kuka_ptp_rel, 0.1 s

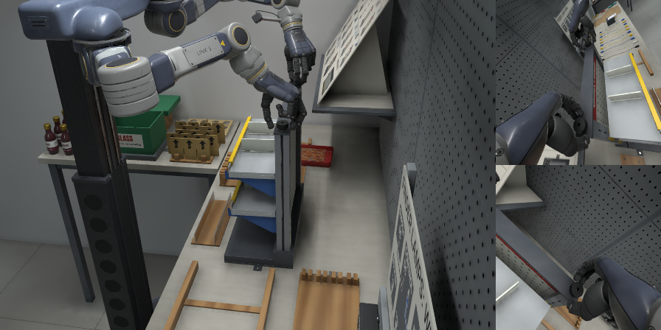R joints 53 98 -85 113 69 -70 57, 483 -154 410, -1 -1 -100, 99 17 -1, 37, tips 15 21 125, 23 73 125, 6 73 125, -10 41 66, -21 39 60. L joints 59 100 -89 97 115 -56 -27, 483 166 410, 0 1 -100, -49 87 1, 38, tips 15 -21 124, 24 -73 126, 6 -73 126, -10 -42 64, -21 -39 58. Torso joints 832. Base. Camera 617 -1228 912, -18 85 -50, 98 18 -4

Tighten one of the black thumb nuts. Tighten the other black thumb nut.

R: PTP_REL {A1 1.23, A2 -1.63, A3 0.47, A4 -2.33, A5 5.73, A6 2.48, A7 -13.13}
R: GRIP(37.3)
L: PTP_REL {A1 0.47, A2 -0.49, A3 0.41, A4 3.32, A5 -8.74, A6 0.61, A7 14.56}
L: GRIP(37.6)
L: SET_ring({ring_x 0.0, ring_y 1.0, ring_z 0.7})
SET_torso({t1 1.8})
